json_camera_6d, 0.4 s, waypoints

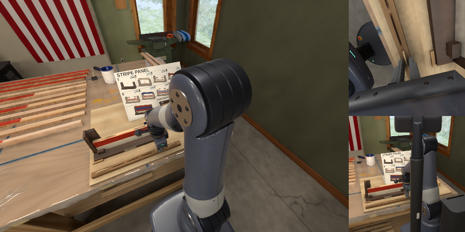R -74 163 668, 0 71 70, -41 -64 65, 14. Base. Camera 628, 0 -71 -70
{"arm": {"position": [-0.074, 0.163, 0.668], "rotation": [-0.913, 0.286, -0.290, -0.407, -0.639, 0.652], "gripper": 0.014}, "base": [0.000, 0.000, 0.000]}

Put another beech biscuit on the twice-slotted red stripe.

{"arm": {"position": [-0.074, 0.163, 0.667], "rotation": [-0.917, 0.281, -0.284, -0.400, -0.642, 0.655], "gripper": 0.001}, "base": [0.000, 0.001, 0.000]}
